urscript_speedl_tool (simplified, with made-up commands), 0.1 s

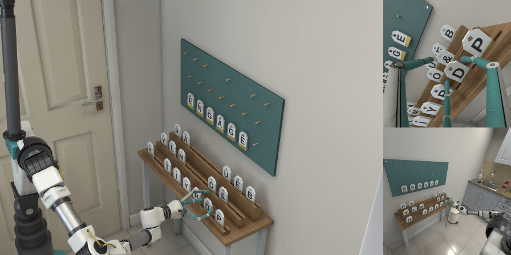R 84 1441 1711, 84 12 53, -11 99 -7, 81, tips 0 -47 199, 41 23 200, -41 23 200. Base. Camera 1536, 1 52 85, 100 -1 0

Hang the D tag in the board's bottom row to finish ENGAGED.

speedl(in_tool([-0.002, 0.000, 0.006, 0.00, 0.00, 0.00]), a=5)
rq_move(137)
set_thumb([0.000, 0.000, 0.000])
set_index([0.000, 0.000, 0.000])
set_middle([0.000, 0.000, 0.000])
set_base([0.000, 0.000, 0.00])
